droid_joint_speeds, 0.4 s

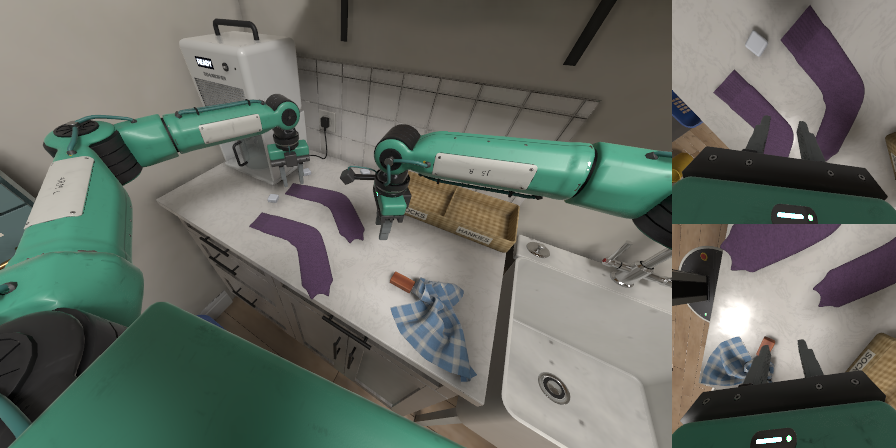R joints 100 9 -98 93 -80 84 -31, 530 71 160, -1 -1 -100, 91 41 -1, 40. L joints 95 55 -96 89 93 -89 73, 637 383 146, 0 0 -100, 64 -77 0, 40. Torso joints 700. Base. Head 22 46. Camera 131 33 576, 64 26 -72, 37 -93 0

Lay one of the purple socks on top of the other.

[-0.19, -0.51, -0.12, -0.81, -0.04, -0.11, 0.74, 0.63, -0.10, -0.16, -0.13, -0.56, 0.01, 0.19, 0.22, 0.64, -0.010, 0.000, 0.000, 0.000, 0.00, 0.00]
